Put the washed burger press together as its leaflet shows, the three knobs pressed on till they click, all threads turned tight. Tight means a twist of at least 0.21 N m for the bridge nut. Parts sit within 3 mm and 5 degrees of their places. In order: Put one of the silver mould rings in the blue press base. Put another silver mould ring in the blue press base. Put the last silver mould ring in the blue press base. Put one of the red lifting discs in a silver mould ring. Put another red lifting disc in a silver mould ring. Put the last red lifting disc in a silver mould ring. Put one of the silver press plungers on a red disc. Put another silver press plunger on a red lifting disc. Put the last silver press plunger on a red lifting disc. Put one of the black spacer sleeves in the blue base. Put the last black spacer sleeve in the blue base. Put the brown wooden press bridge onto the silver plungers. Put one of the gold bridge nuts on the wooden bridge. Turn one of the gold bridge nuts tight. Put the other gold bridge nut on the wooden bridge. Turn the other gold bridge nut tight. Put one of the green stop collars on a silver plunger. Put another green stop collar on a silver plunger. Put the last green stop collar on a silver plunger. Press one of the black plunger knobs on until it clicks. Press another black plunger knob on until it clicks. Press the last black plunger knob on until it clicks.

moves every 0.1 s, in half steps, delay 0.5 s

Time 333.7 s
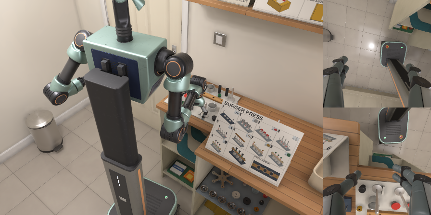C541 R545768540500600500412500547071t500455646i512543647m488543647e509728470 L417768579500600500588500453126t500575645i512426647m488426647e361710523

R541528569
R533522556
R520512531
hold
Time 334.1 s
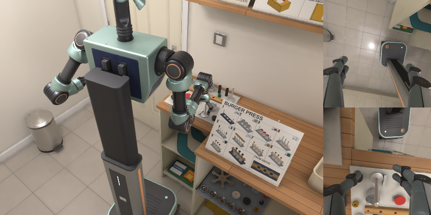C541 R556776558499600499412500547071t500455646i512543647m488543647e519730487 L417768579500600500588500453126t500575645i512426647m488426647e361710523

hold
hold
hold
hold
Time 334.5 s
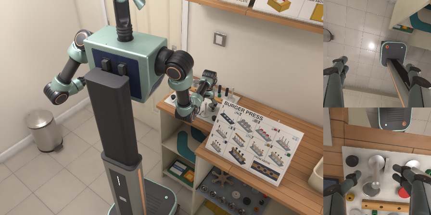C541 R564782573499600499412500547071t500455646i512543647m488543647e527727502 L417768579500600500588500453126t500575645i512426647m488426647e361710523

B503497502
R500498500 B512488507
B522478513
B528473517
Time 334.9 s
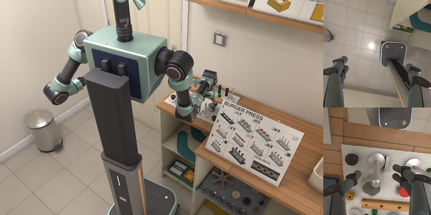C541 R564782573500600500412500547071t500455646i512543647m488543647e527727503 L417768579500600500588500453126t500575645i512426647m488426647e361710523

B526475516
B517484510
hold
hold
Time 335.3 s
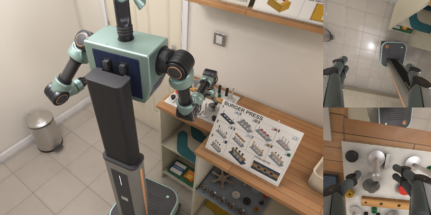C541 R566781575501600500411500545071t500455646i512543647m488543647e530727504 L419768580501600500589499454126t500575645i512426647m488426647e364710523

hold
hold
hold
hold
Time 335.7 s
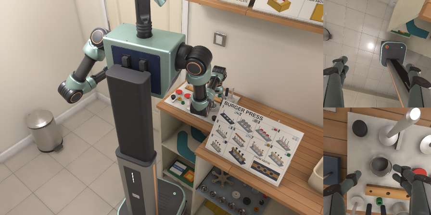C541 R580783585499600500409499542071t500455646i512543647m488543647e543727512 L433768584499600500591501458126t500575645i512426647m488426647e377710523

hold
hold
hold
hold
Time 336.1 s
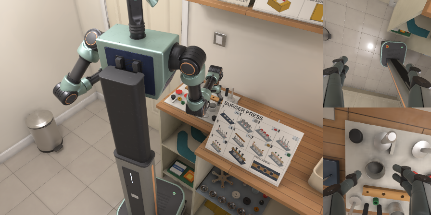C541 R574781583500600500409500542071t500455646i512543647m488543647e543727512 L427768582501600500591499458126t500575645i512426647m488426647e376709523

R494512498
R496528499t500503500i500496500m500496500
R498532499t500504500i500495500m500495500 L504498501
R499528497501500498500t500504500
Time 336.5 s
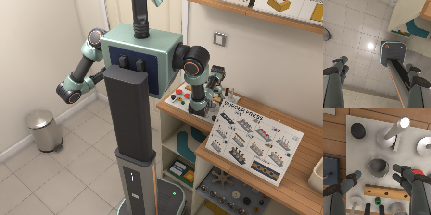C541 R577782584500600500409500542071t500455646i512543647m488543647e543727512 L430768583500600500591500458126t500575645i512426647m488426647e376710524

R499514497t500504500i500495500m500495500
Rt500505500i500495500m500495500
Rt500505500i500495500m500495500
R501498498t500500499i500495500m500495500
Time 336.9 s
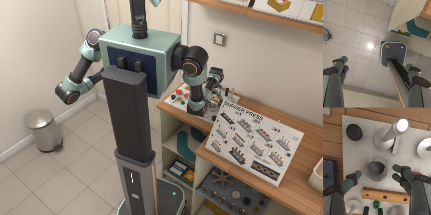C541 R575786584500600500409500542068t500456646i512541647m488541647e542727512 L429768583500600500591500458126t500575645i512426647m488426647e376710523

Ri500495500m500495500
Ri500495500m500499500
Rt500499500i500495500
Ri500499500m500499500
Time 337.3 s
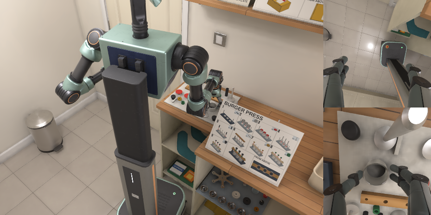C541 R575789584501600500409501542058t500461646i512536647m488536647e542727512 L429768583500600500591500458126t500575645i512426647m488426647e376710524

Rt500505500i500497499m500496499
Rt500510499i500494498m500493498
R501498496t500512498i500491498m500491498
hold
R501496496t500512498i500491498m500491498
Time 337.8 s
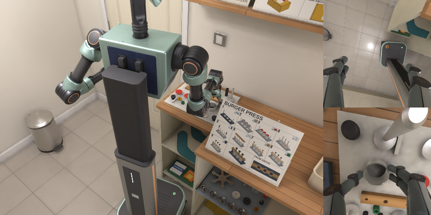C541 R575789584501600500409500542055t500460645i512530647m488533647e542727512 L429768583500600500591500458126t500575645i512426647m488426647e376710524

hold
hold
R499498497
R501484492500504500500
R504458482500510500500
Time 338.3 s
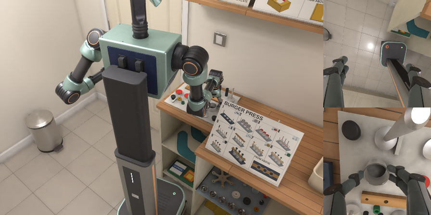C541 R576789584501600500409501542051t500462645i512530646m488531646e542727512 L429768583500600500591500458126t500575645i512426647m488426647e376710524

R514444461500522500500
R527444431502536501500
R542450413502548501500
R552460410499554502500
R563468421499560502500
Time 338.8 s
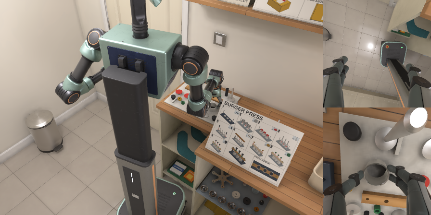C541 R576788584501600500409500542051t500463645i512530646m488531646e542728511 L429768583500600500591500458126t500575645i512426647m488426647e376710524

R577472436500564500500
R591474448500568500500
R597478463501570503500
R601482469502572501500
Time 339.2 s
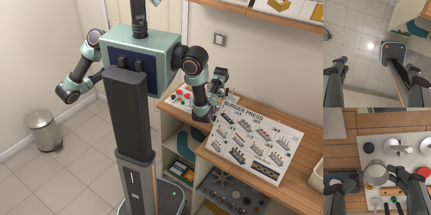C541 R582776570501600501424500565051t500463645i512530646m488531646e550728497 L429768583500600500591500458126t500575645i512426647m488426647e376710524

R601482473500570500500
R603482474500568500500
R601482475500564500500
R601480473500560500500
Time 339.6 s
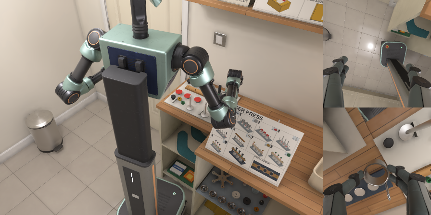C541 R596770557501600500457500590051t500463645i512530646m488531646e571718481 L430768583500600500591500458126t500575645i512426647m488426647e376710524

R601480473501552498500
R599482474501546498500
R585484478501536498500
R555488484501520498500
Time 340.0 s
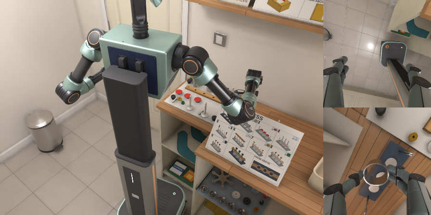C541 R621766549500600501516500599051t500463645i512530646m488531646e587705477 L430768583500600500591500458126t500575645i512426647m488426647e376710524

R522494491501508498500
hold
hold
hold
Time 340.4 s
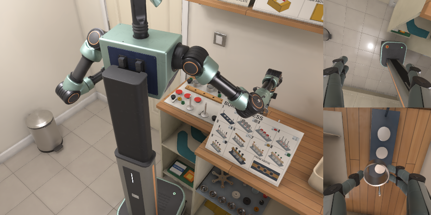C541 R644763543499600501555500584051t500463645i512530646m488531646e595698481 L430768583500600500591500458126t500575645i512426647m488426647e376710524

hold
R497496501
R495496502
hold
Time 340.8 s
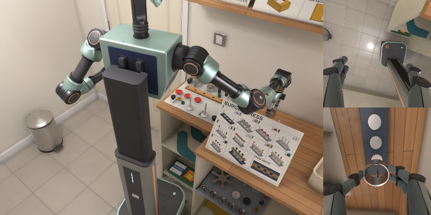C541 R652762541500600501562499578051t500463645i512530646m488531646e597696483 L430768583500600500591500458126t500575645i512426647m488426647e376710524

R496496499
hold
hold
R498520499
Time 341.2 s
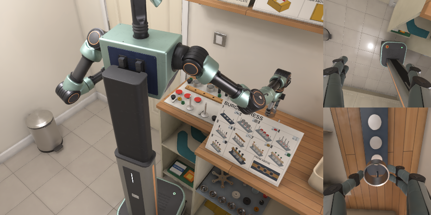C541 R652762541500600501562499578051t500463645i512530646m488531646e597696483 L430768583500600500591500458126t500575645i512426647m488426647e376710524

R498546499498500499500
R497568501497500501500
R499576502497500501500
R497566501
R496554499
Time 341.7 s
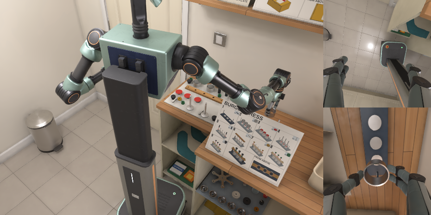C541 R651762542500600501562499578051t500463645i512530646m488531646e597696483 L430768583500600500591500458126t500575645i512426647m488426647e376710524

R499536497
R499524497
R499512497
hold
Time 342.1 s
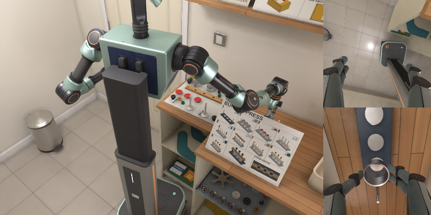C541 R651778542499600499562501578051t500463645i512530646m488531646e593702491 L430768583500600500591500458126t500575645i512426647m488426647e376710524

hold
R496496499
hold
Rt500509499i500493499m500493499
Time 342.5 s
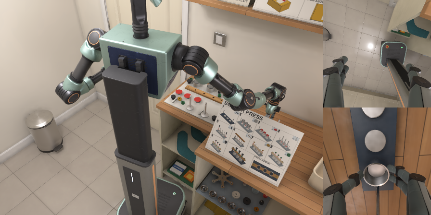C541 R652786542499600499562501578051t500463645i512530646m488531646e591705496 L430768583500600500591500458126t500575645i512426647m488426647e376710524

Rt500503500i500498500m500498500
Rt500499500i500501500m500501500
Rt500498500i500502500m500502500
R499496497t500497500i500503500m500503500
